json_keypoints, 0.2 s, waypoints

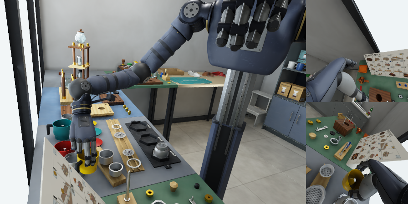R 549 -336 121, 1 -1 -100, 59 81 0, 59, tips 15 10 125, 23 83 126, 6 84 125, -10 41 58, -22 41 53. L 630 39 537, 0 0 -100, -100 0 0, 96, tips 15 12 123, 21 -106 124, 4 -106 125, -13 -107 122, -28 -104 102. Base. Camera 949 86 538, -83 -43 -35, -50 86 11
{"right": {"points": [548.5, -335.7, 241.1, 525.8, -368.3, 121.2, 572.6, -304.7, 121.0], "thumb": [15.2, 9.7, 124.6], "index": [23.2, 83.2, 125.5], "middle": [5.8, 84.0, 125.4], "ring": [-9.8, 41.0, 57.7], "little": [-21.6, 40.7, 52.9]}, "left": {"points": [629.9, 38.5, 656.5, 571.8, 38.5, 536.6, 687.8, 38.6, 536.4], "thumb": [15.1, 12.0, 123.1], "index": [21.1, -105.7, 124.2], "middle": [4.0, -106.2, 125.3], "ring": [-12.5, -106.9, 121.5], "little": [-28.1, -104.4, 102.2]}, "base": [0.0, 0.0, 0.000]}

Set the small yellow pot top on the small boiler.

{"right": {"points": [499.6, -315.6, 244.8, 493.5, -346.5, 124.7, 506.1, -283.8, 124.9], "thumb": [18.2, 51.3, 114.3], "index": [22.1, 62.2, 122.5], "middle": [5.3, 63.1, 120.3], "ring": [-9.8, 41.6, 56.6], "little": [-21.6, 41.6, 51.1]}, "left": {"points": [630.3, 39.3, 656.2, 572.2, 39.3, 536.3, 688.2, 39.4, 536.1]}, "base": [0.1, 0.0, 0.000]}
